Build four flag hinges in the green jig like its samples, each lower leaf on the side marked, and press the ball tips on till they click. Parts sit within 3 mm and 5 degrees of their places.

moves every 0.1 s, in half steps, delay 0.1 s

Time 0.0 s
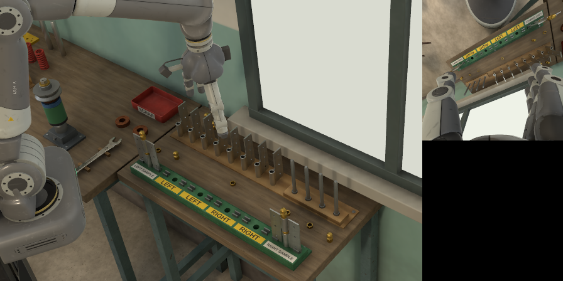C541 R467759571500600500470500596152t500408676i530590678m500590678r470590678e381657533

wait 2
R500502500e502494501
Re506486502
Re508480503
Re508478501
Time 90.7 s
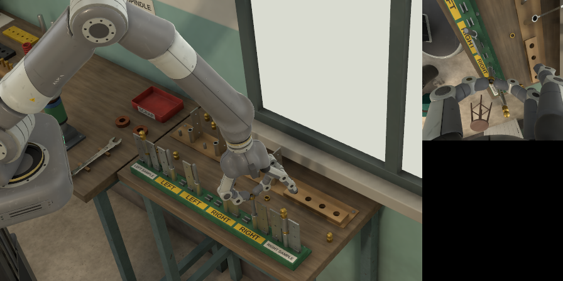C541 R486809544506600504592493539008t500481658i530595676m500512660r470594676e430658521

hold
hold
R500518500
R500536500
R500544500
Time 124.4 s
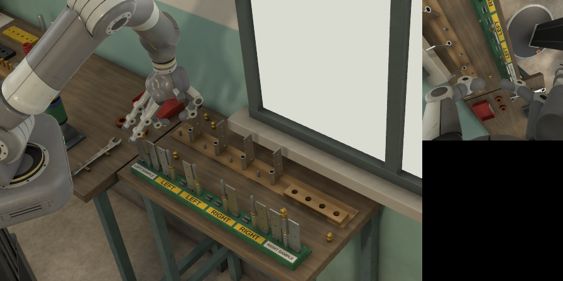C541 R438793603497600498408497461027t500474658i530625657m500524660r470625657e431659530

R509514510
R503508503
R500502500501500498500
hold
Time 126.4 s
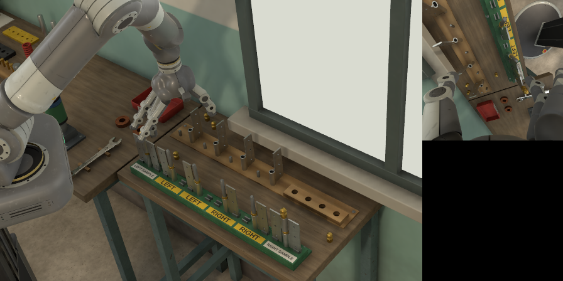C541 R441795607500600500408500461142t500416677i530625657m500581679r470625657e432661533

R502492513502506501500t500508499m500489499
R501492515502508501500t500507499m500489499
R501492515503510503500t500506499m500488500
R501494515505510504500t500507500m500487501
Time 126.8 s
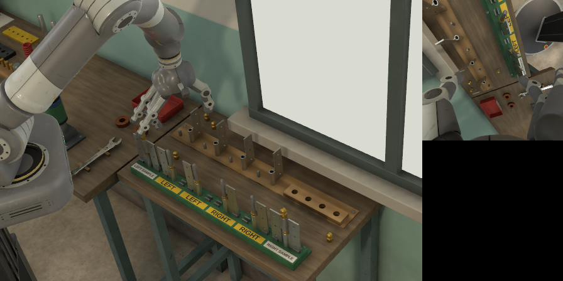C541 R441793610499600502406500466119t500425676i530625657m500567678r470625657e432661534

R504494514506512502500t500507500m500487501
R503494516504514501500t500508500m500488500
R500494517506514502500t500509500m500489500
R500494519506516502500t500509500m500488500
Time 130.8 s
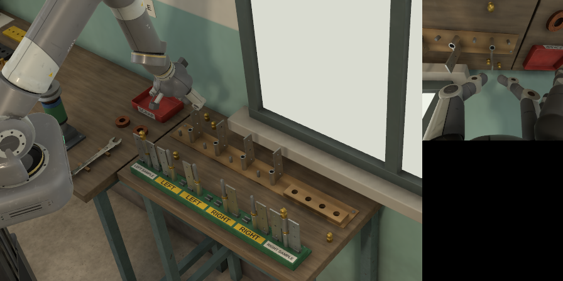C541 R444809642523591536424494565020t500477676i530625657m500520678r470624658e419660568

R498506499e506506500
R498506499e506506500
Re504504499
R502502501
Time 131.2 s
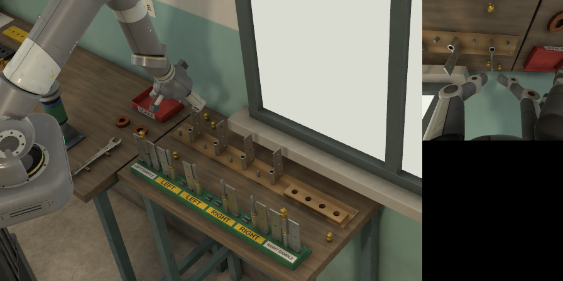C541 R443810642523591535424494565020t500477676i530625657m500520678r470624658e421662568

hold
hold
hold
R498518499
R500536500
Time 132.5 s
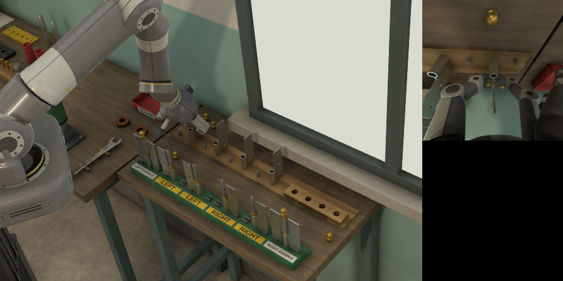C541 R444833642523591535424494565013t500481676i530625657m500517678r470624658e436684570

R500506500t500505500m500495500
Rt500505500m500495500
Rt500505500m500495500
R498500499t500501500m500495500
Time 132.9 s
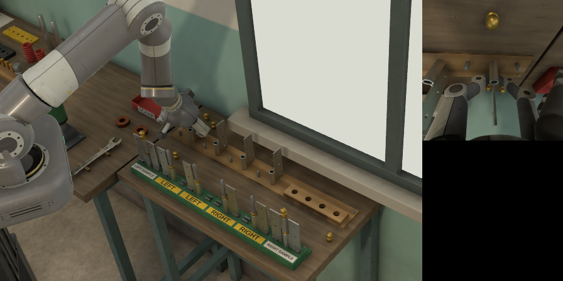C541 R444835642523590536424494565002t500486676i530625657m500512678r470624658e437686570

Rt500503498i500499501m500496498r500501499
Rt500506497i500494505m500490495r500498502
R500498500t500511495i500493506m500486493r500493505
R500478500t500509496i500492506m500488494r500491508
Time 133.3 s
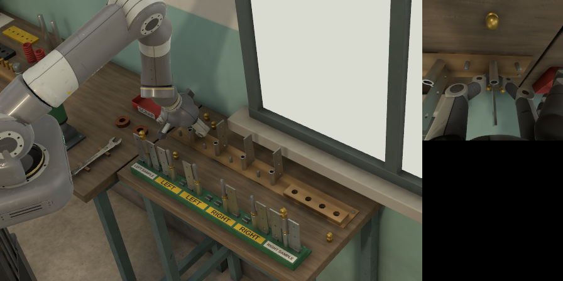C541 R443835642523590536424494565000t500487676i530623658m500510678r470623659e437686570

R501454498500498500500t500508497i500492506m500489495r500491507
R501428496500492500500t500507497i500492506r500494504
R503414492498482499500i500492505m500490496r500495503
R506422487495474502500i500492505m500491496r500494504
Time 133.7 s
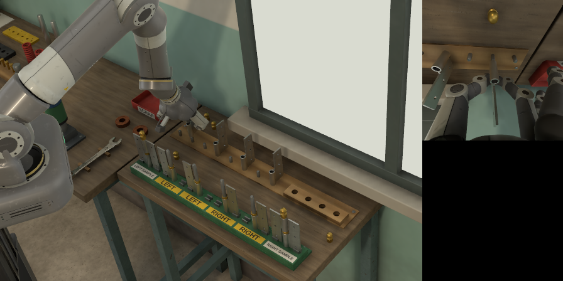C541 R444826642522590537422494562000t500488676i530613666m500510678r470612668e433677568

R507436486494468504500i500492505r500493504
R508440488494466504500t500506497i500492505e403432543
R511444487490466505500t500506498i500492505r500496502e396446555
R512446485485468506500i500493504r500496502e415464543
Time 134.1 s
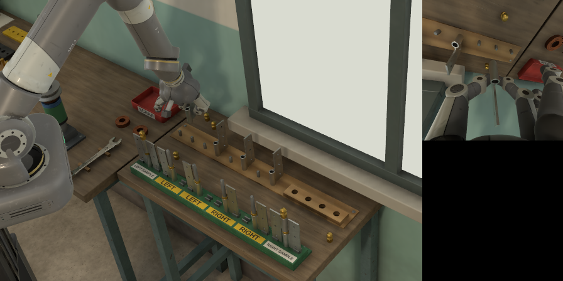C541 R445811639511592537410494543000t500488676i530604672m500510678r470604672e417660570

R513452475481470506500r500496502e440476528
R517450468477466505500i500498501r500496502e452484524
R520446460471458505500r500496502e458492524
R521448457463456504500m500491496e466500526
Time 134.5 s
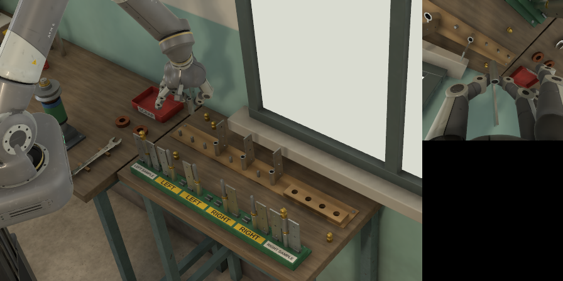C541 R447799633499596527402494519000t500488676i530597676m500510678r470599674e403654576

R523458453458458500500e465512539
R523468451456460498500e453522558
R521472452455462495500e442532571
R518478455453462490500e433542578
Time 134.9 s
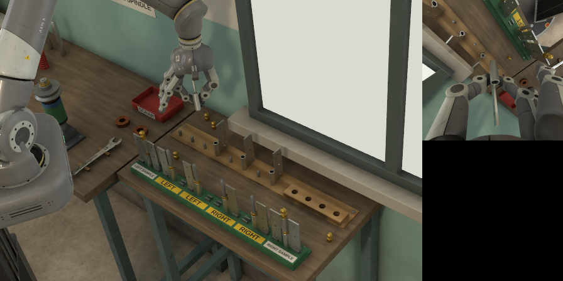C541 R452790622494600497401493489000t500488676i530597676m500510678r470597676e394655584

R518486455452464486500e423552581
R516492455453466484500e412564582
R513494456454468480500e402576581
R512498458453468475500e388592578
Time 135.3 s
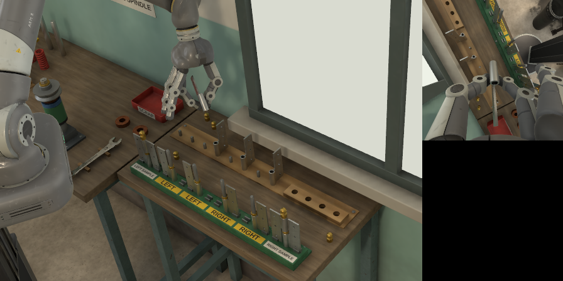C541 R456786611508593463407493464000t500488676i530597676m500510678r470597676e378665601

R512502458454468474500e385606570
R512504460455470470500
R512506460456472468500
R511510457461474467500e401616529
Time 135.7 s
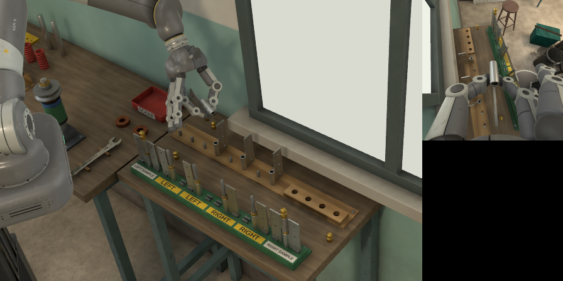C541 R459786601535572440416495445000t500488676i530597676m500510678r470597676e355685615

R510512459468476470500e404628520
R511510462475480474500e423620509
R512512458479486480500e442608501
R512514464486492487500e465584498
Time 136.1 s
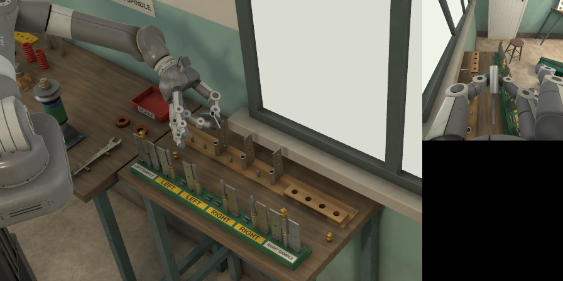C541 R462787593559546433426497433000t500488676i530597676m500510678r470597676e336710619

R510512478494496494500e482552498
R504508489499498497500e491526501
Re498510499
hold
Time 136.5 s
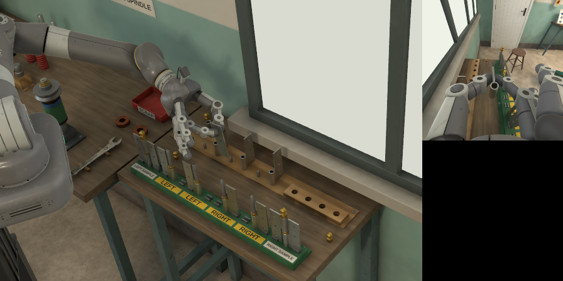C541 R464789587564537433429497430000t500488676i530597676m500510678r470597676e331723619

hold
hold
hold
Rt500505498m500492497r500499500
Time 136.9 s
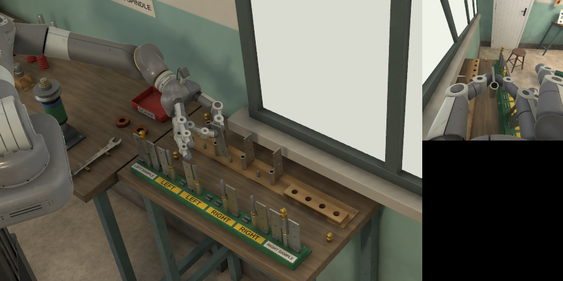C541 R464790587564537433429498430000t500488676i530597676m500510678r470597676e331723619

Ri500500499m500493497
Ri500501499m500494497r500501499
Rt500504498i500503498r500504498
Ri500504498m500494498r500505498
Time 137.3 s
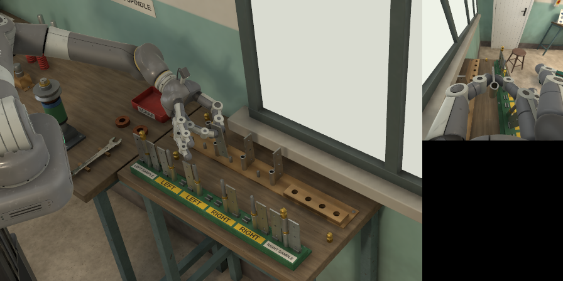C541 R464790587564537433429498430000t500488676i530597675m500510678r470596675e331723619

Ri500504498r500505498
Ri500504498r500504498
Ri500503498
hold
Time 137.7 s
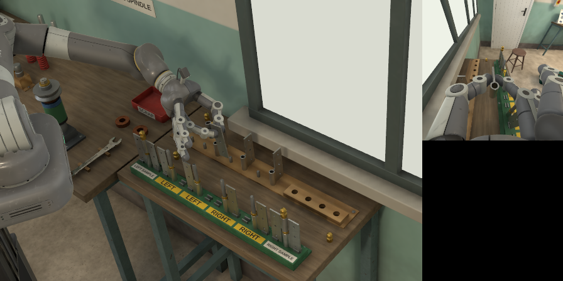C541 R464790587564537433429498430000t500488676i530602673m500511678r470603673e331723619

Ri500502499r500502499
Ri500502499r500502499
Ri500502499
Rt500503499m500494498r500501499
R496498501504500506500
R490498505511500512500e503464499
R485496507515500518500i500502499m500495498r500502499e497456497
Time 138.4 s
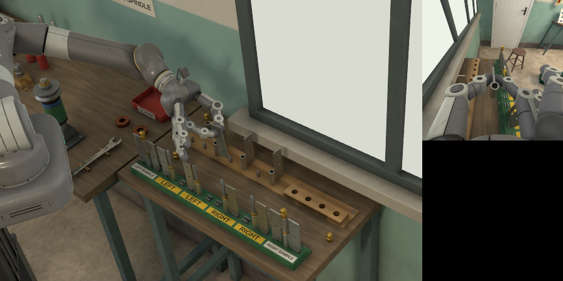C541 R464790587564539434429497430000t500488676i530605671m500511678r470605671e331721619

R482496509518500521500r500502499e506438496
R481496512522500522500i500502499r500502499e513424494
R480498510523500525500r500501499e520416490
R480496510522500527500
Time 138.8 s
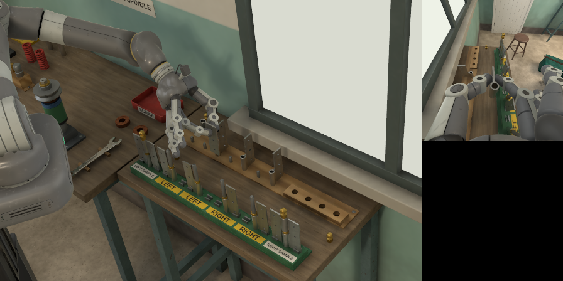C541 R460790590556557441429496429000t500488676i530606670m500510678r470607670e332709618

R480498510522500527500
R481498512523500525500
R480498510523502525500
R480498510522502527500
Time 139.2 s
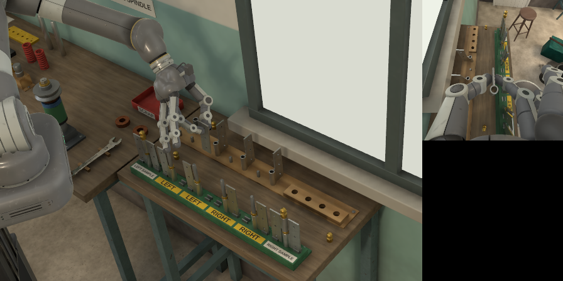C541 R455790592543577452430495428000t500488676i530607670m500510678r470607670e340688614

R482498511524500527500
R482500511524500527500
R482498509523500525500i500501499r500501500
R482498511523500525500
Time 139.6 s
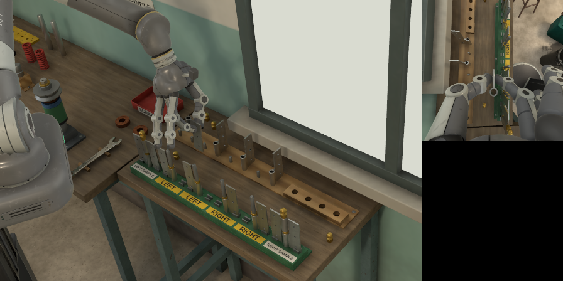C541 R450790595526591467431494428000t500488676i530607670m500510678r470607670e353669606

R482500511523500525500
R485500507519500524500
R485500506516500520500
R487500506516500516500
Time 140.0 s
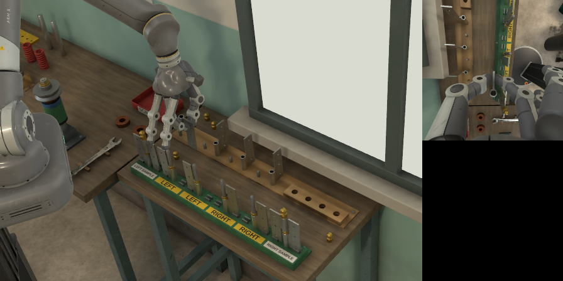C541 R446790598509598483433493426000t500488676i530608669m500510678r470608669e365658597

R490498505513500513500
R495498502507500509500
R497500501504500506500
R497500501
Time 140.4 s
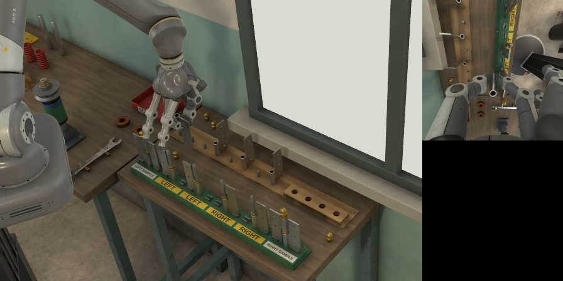C541 R443790599499600492433494426000t500488676i530608669m500510678r470608669e372655592

hold
hold
hold
Rt500505498i500502499m500492496r500501499
Rt500512495i500501500m500481491
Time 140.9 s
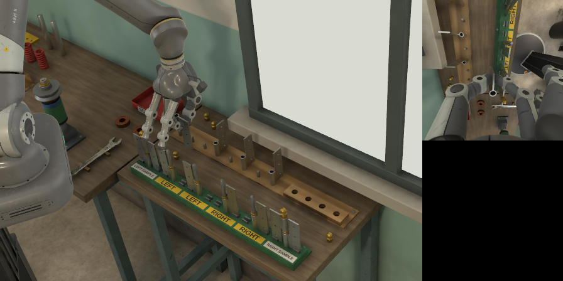C541 R443791599498600493433493426000t500488676i530608669m500510678r470608669e373654592

Rt500520490i500498502m500470483r500498501
Rt500522488i500492504m500467480r500494504
Rt500522488i500493504m500466480r500492505
Ri500493504r500493504
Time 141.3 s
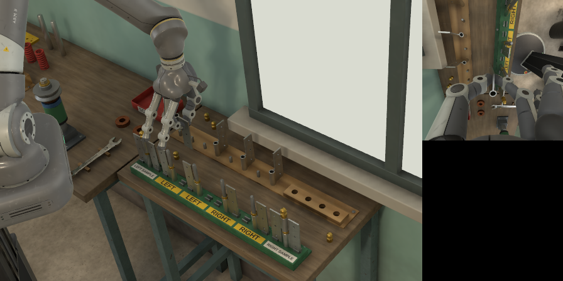C541 R443791599498600493433493426000t500489675i530606671m500509677r470607670e373654592

Rt500521489i500493503
Ri500494503r500496502
R499496497
R489488488498500499500i500498501r500497501
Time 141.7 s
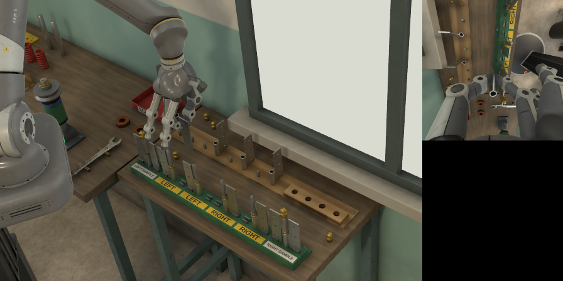C541 R443791599498600493433493426000t500489675i530597675m500509677r470600674e373654592

R477482475496500499500
R464494464492500497500r500497501
R456516455491500497500
R469534468492500497500
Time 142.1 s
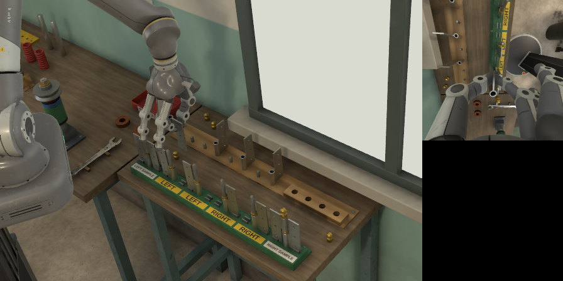C541 R438789594499599490433492426000t500489675i530595676m500509677r470596676e368652590

R486542485494500498500
R498536495
R501520498
R498508499
